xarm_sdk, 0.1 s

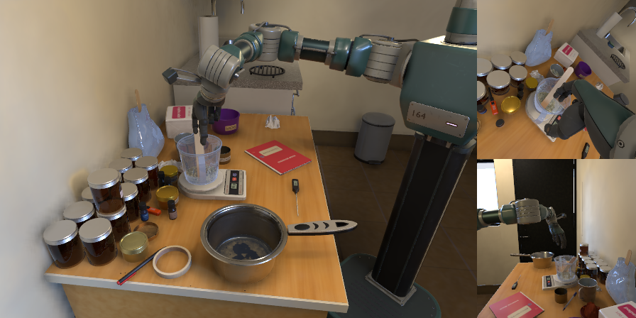R 530 -382 217, 12 1 -99, -40 -92 -6, 59, tips 15 10 124, 23 84 125, 6 83 125, -10 40 66, -22 39 60. Camera 923 263 584, -54 -67 -51, -78 63 1
arm.set_servo_cartesian([530.0, -381.8, 217.5, -176.6, -5.8, -23.9])
arm.set_gripper_position(520)
arm.move_thumb(15.0, 10.0, 124.2)
arm.move_index(23.5, 84.0, 125.2)
arm.move_middle(5.9, 83.4, 125.4)
arm.move_ring(-10.1, 40.2, 65.8)
arm.move_little(-21.7, 39.0, 59.6)

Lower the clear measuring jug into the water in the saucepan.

arm.set_servo_cartesian([534.0, -378.9, 202.7, -179.2, -9.6, -28.4])
arm.set_gripper_position(519)
arm.move_thumb(15.1, 9.7, 124.2)
arm.move_index(23.4, 84.2, 125.2)
arm.move_middle(5.9, 83.5, 125.4)
arm.move_ring(-10.2, 40.3, 65.7)
arm.move_little(-20.8, 38.6, 59.5)
